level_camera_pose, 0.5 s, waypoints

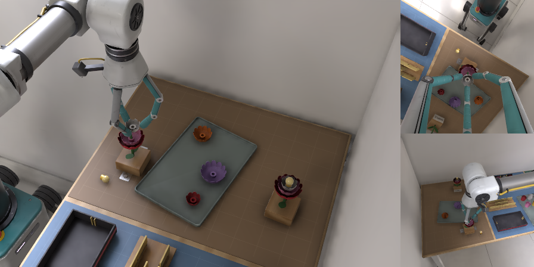R -118 850 737, 2 100 1, 37 -1 93, 28, tips 0 -20 199, 18 11 199, -18 10 199. Camera 1787, 2 76 64, 100 -3 0
R471712434502600501537499593028t500500500i500500500m500500500

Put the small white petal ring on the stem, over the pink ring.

R469715434501600501536499593025t500501500i499500500m501500500
